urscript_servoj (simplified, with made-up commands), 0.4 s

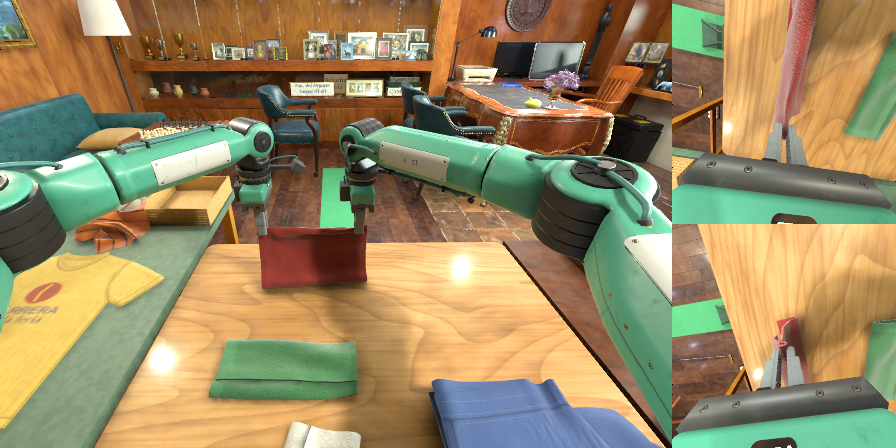R joints 102 10 -101 56 -78 87 132, 755 -54 936, 5 0 -100, -100 -4 -5, 9. L joints 101 23 -98 63 101 -91 -48, 743 169 938, -1 0 -100, -100 -4 1, 7. Torso joints 513. Base. Head 0 32. Camera 147 1 1325, 85 0 -53, 0 -100 0
right: servoj([1.7751, 0.1711, -1.7705, 0.9691, -1.3533, 1.5131, 2.3125])
right: rq_move(233)
left: servoj([1.7602, 0.3982, -1.7175, 1.0941, 1.7606, -1.5907, -0.8457])
left: rq_move(238)
set_torso([0.513])
set_base([0.000, 0.000, 0.0000])
set_head([-0.0011, 0.5571])

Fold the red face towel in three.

right: servoj([1.7501, 0.2153, -1.7733, 1.0807, -1.3288, 1.5229, 2.3760])
right: rq_move(237)
left: servoj([1.7455, 0.4562, -1.7436, 1.2278, 1.7832, -1.5678, -0.7768])
left: rq_move(239)
set_base([0.000, 0.000, 0.0002])
